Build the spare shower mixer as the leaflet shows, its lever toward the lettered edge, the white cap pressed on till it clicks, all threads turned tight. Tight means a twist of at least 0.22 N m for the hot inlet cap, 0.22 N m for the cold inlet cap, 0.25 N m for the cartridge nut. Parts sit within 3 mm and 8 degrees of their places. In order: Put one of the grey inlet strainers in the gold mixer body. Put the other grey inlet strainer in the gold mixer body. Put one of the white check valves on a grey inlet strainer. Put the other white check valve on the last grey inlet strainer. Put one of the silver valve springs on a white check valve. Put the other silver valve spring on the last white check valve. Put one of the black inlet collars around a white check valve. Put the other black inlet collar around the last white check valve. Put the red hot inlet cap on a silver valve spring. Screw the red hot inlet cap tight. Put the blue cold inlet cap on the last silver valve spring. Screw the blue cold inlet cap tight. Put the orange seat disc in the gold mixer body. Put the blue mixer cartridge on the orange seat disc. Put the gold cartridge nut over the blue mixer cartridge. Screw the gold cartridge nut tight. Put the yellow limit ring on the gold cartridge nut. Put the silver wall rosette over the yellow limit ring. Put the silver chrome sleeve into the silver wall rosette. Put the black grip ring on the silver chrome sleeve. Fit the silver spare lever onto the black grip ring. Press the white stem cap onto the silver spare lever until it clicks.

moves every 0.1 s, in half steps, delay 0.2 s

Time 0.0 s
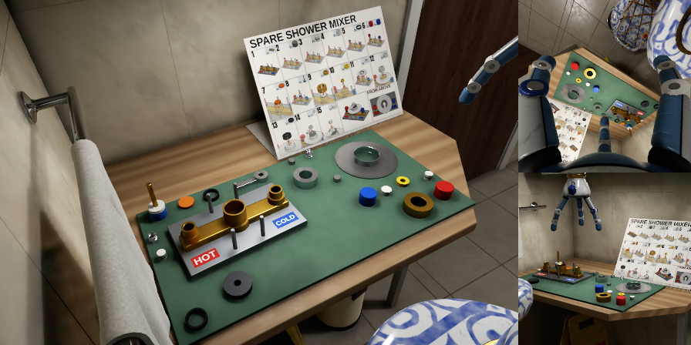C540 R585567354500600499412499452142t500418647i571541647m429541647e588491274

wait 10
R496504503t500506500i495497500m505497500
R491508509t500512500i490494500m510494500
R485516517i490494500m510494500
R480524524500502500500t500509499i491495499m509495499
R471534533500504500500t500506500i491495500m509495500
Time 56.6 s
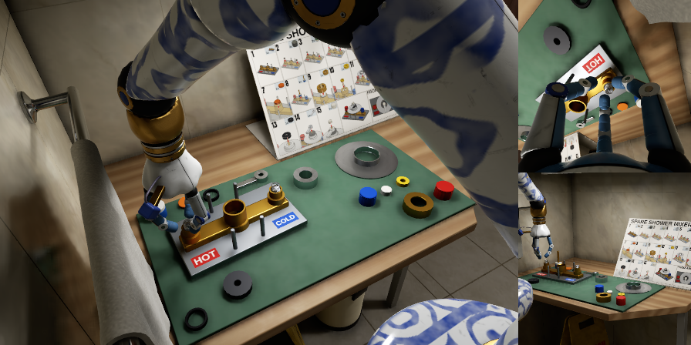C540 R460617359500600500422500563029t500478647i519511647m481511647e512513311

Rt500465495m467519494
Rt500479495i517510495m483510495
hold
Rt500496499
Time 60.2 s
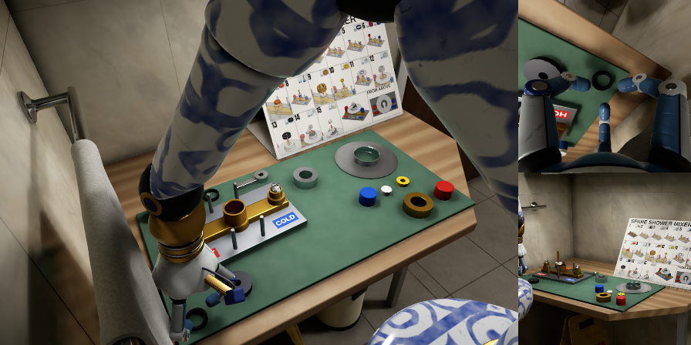C540 R465634327493600495409491460042t500470632i525515632m475514632e516509309

hold
hold
R503508499502502501500t500499500i501500500m499501500
R503518499504506500500t500498500i502501500m498501500
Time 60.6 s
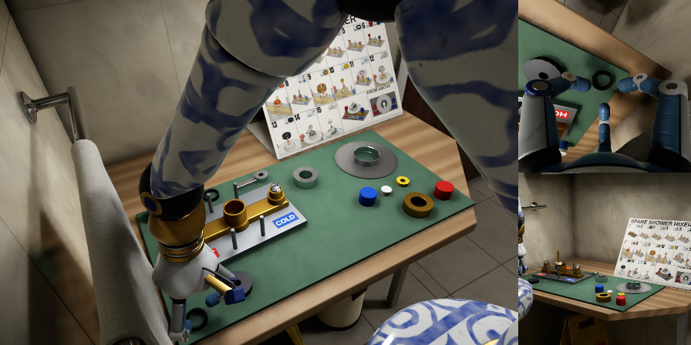C540 R465634327493600495409491460043t500471633i525515632m475514632e516509309

R500526500506508496500
R498530499508506493500m499501500
R500526500506504492500
R500518500503502495500
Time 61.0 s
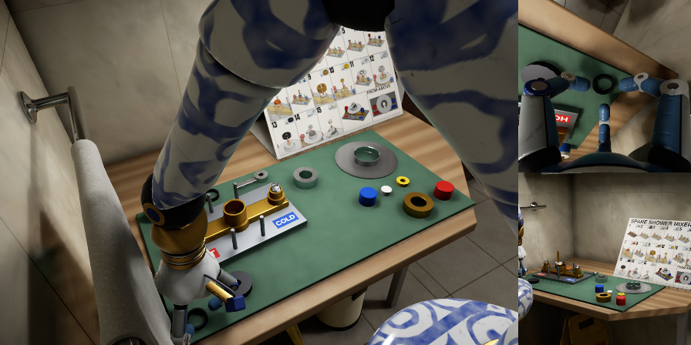C540 R465638327494600498407493463046t500469633i527516632m473515632e514510308

R500510500499500497500
hold
hold
hold
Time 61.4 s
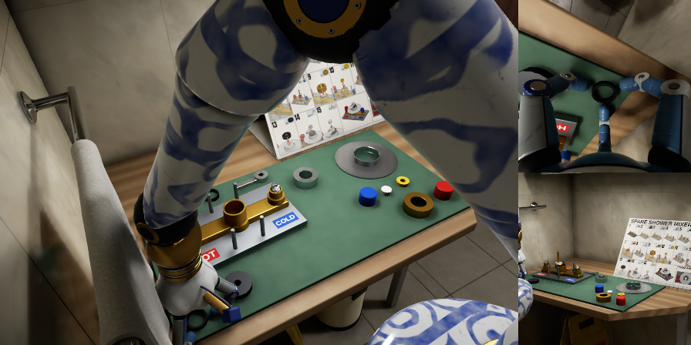C540 R465642327498600500406498465047t500469632i527516632m473516633e509513306

hold
Rt500502500i498499500m502499500
Rt500507500i493496500m507496500
R500502500t500502501i497498500m502499500
Rt500503499i496497498m504497498
Rt500504498i494497497m506496497
Rt500504499
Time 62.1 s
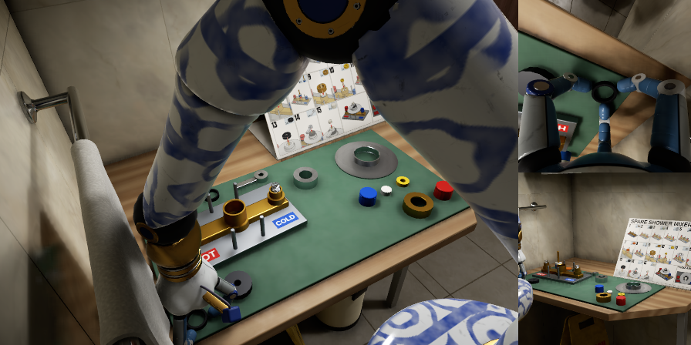C540 R465642327498600500407498464040t500472632i524514632m476514633e509513307

Ri496498499
Rt500503500i497498499
hold
R500498500
R500492500
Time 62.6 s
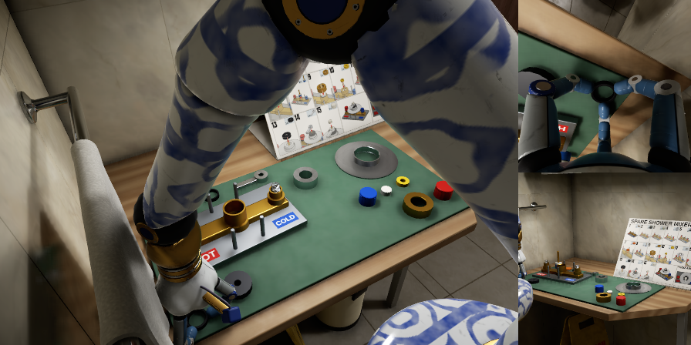C540 R465642327498600500407498464031t500475631i520512631m480511631e509513307

R501484503501500503500
R499470515500502504500
R496458531499502506500
R491450556498506504500
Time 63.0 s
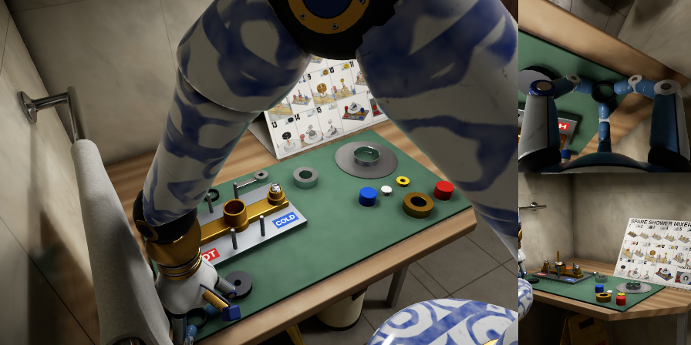C540 R465640327497600500407498464031t500475632i520512631m480511631e510512306

R488446576497512496500
R486444589498514495500
R484446592503516495500
R485454591502514496500
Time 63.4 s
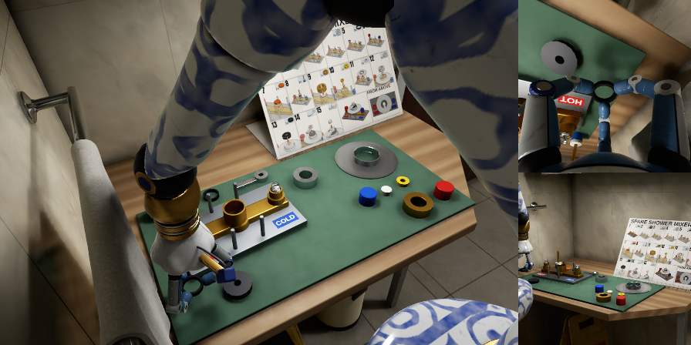C540 R463630338496600499405496469031t500475632i520512631m480511631e515510310

R485464586501512498500
R490482571
R492498549502504501500
R495512529
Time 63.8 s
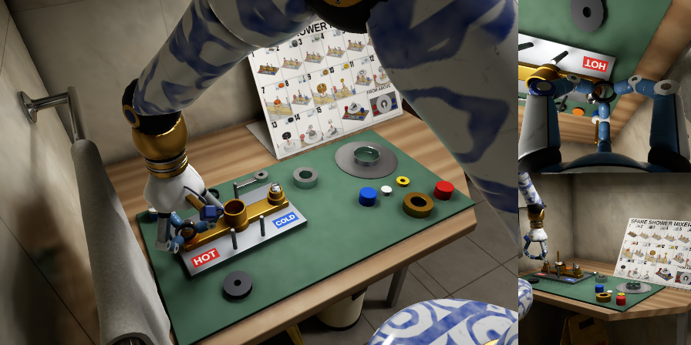C540 R460620357499600499402498479031t500475632i520512631m480511631e515513316

R497518512
R498514504
hold
hold
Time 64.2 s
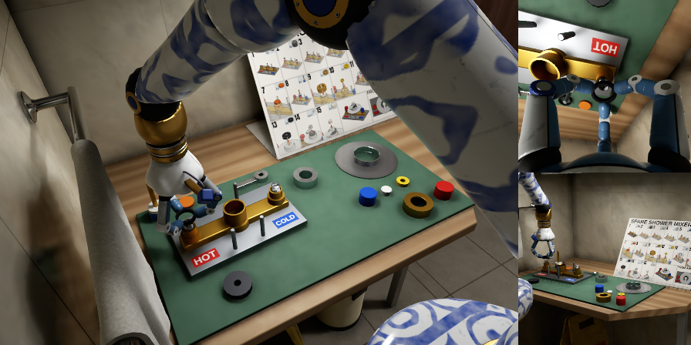C540 R459622365498600500402498481031t500475632i520512631m480511631e513517320

hold
R501502498
R500504500
R500508500
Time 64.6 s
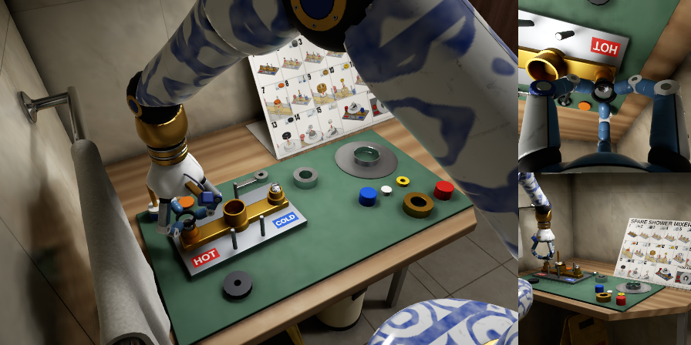C540 R459623365498600500402498481031t500475632i520512631m480511631e513517321

R502510501
R502510501
R500510500
R500510500
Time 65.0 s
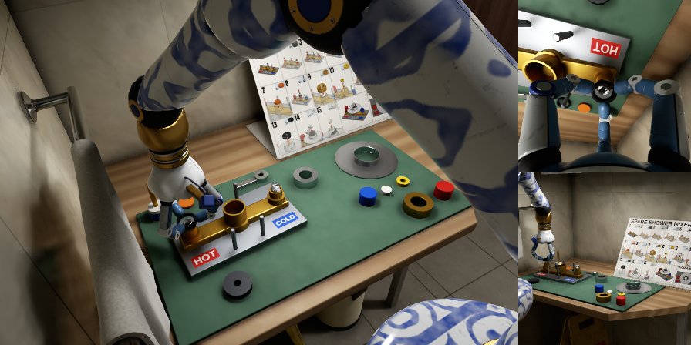C540 R459624365498600500402498481031t500475632i520512631m480511631e513518321

R500510500
R500510500
R500510500
R500508500
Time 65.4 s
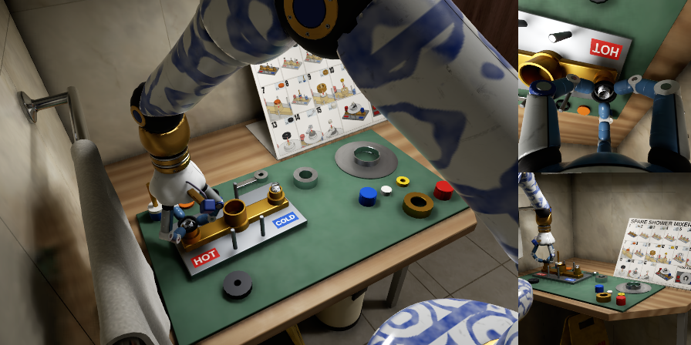C540 R459627365498600500402498481031t500475632i520512631m480511631e512519321

R500510500
R500510500t500503498i497499500m503499500
R502510501e491506496
R502510501e491506496
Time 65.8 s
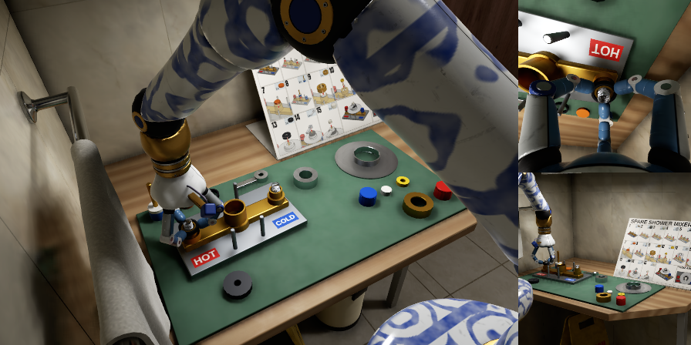C540 R459629365498600500402498481031t500475632i520512631m480511631e512520322

R500508500e496506500
R500506500500502500500t500501500i498499499m502499499e497504501
R500504500500504500500t500500501i500500499m500500499e497502501
Rt500499500i501500500m499500500
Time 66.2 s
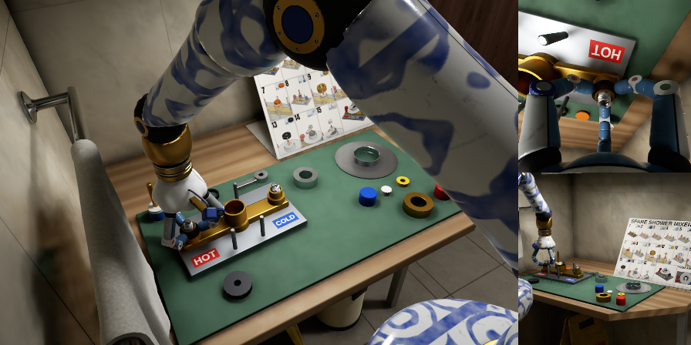C540 R459631365498600500402498481031t500476631i520512632m480512632e510521322

R500500500500498500500t500498500i502501500m498501500
Rt500497499i502501500m498501500
R500500500500498500500t500497500i503502500m497502500
Rt500496500i504502500m496502500
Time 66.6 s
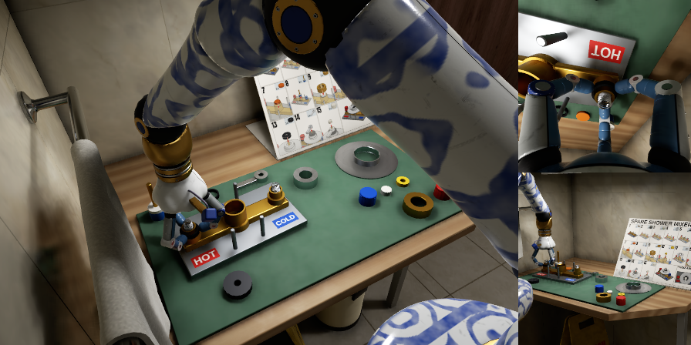C540 R459631365498600500402498482034t500474632i521513632m479513632e510521322

Rt500497501i504502501m496502501
hold
Rt500499501
R500500500500504500500
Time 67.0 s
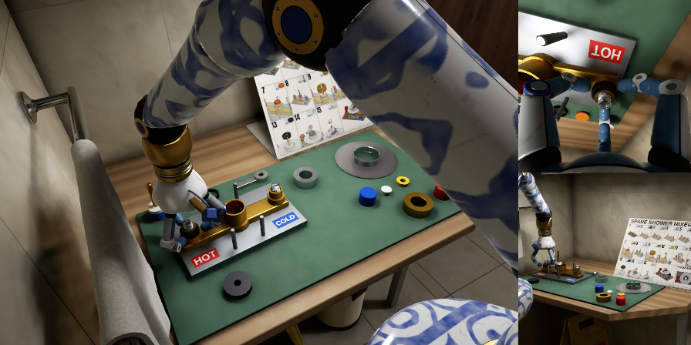C540 R459631365498600500402498481043t500470632i525515632m475515632e510521322

hold
R501500498500498500500
hold
hold
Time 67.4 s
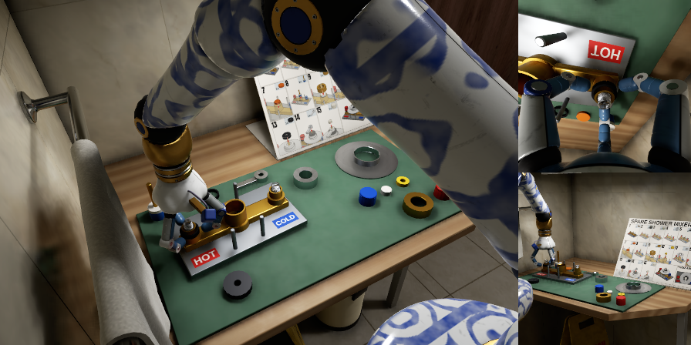C540 R459631365498600500402498483044t500470633i526515632m474515633e510521322

hold
R500484500
R499468502
R501450507
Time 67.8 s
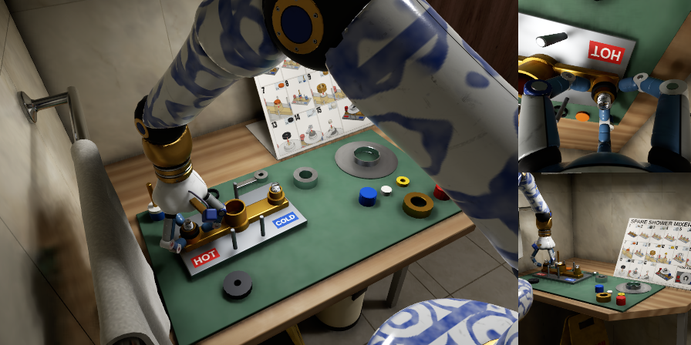C540 R459631365498600500402498481044t500470633i526515632m474515633e510521322

R505440518501502498500t500499500i501500500m499501500
R509444542501506498500
R512458568498510499500
R517482595498514499500
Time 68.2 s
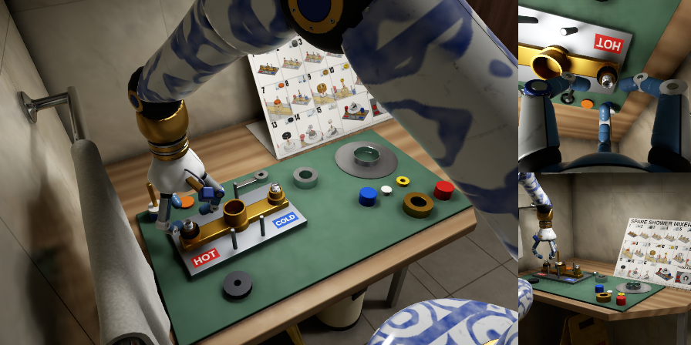C540 R459622367498600501402499482045t500470633i526515632m474515633e513517320

R519502609500518500500
R520524603501520498500
R518544588501518498500
R512564563500514500500
